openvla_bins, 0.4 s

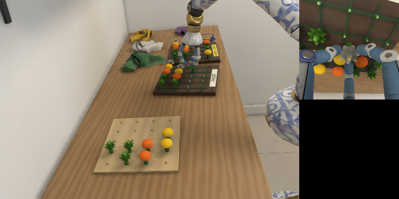R 191 -173 1527, -3 89 45, -52 37 -77, 30, tips 0 -23 145, 20 11 145, -20 11 146. Base. Camera 663, -11 -88 -45

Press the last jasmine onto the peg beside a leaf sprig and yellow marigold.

130 135 138 128 128 128 27 128 128 128 128 128 128 128 128 128 128 128 128
